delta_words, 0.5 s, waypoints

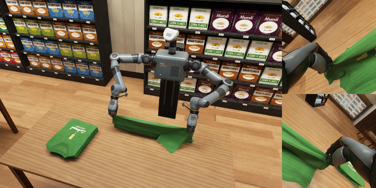R -217 1082 1163, 0 100 2, -28 2 -96, 0, tips 18 45 120, 25 60 125, 6 58 126, -13 50 121. L 359 1080 996, 1 100 3, 28 -3 96, 0, tips 16 -35 124, 24 -51 125, 6 -53 126, -13 -48 121. Base. Camera 1253, 0 60 80, 100 0 0

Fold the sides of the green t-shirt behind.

R right 12 up 45 away 40 tipnear 2 tipleft 1t504527485i498475488m500487494r500501500 L right 12 up 44 away 38 tipnear 2 tipleft 1t506458478i498525487m500514492r499499500 B500500500
